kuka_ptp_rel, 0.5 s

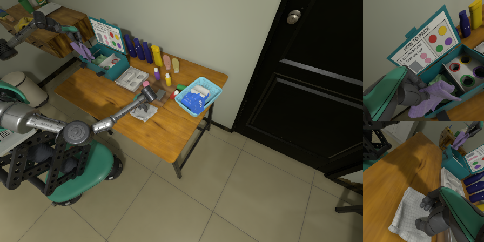R joints 33 63 -11 64 99 -93 -97, 460 -500 744, 1 0 -100, 19 98 0, 28, tips 15 26 124, 21 68 125, 4 68 126, -12 69 122, -28 70 109. L joints 80 24 -57 93 40 -89 47, 621 48 917, 0 1 -100, -99 10 0, 0, tips 15 -39 126, 21 -53 126, 2 -51 125, -13 -47 122, -28 -49 110. Torso joints 171. Base. Camera 98 -1014 1528, 42 30 -86, 47 -88 -7

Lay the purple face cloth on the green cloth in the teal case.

R: PTP_REL {A1 0.13, A2 -0.07, A3 -0.07, A4 -0.16, A5 -0.06, A6 -0.05, A7 -0.07}
L: PTP_REL {A1 0.15, A2 -0.67, A3 -0.20, A4 -1.19, A5 -0.39, A6 -0.01, A7 0.36}
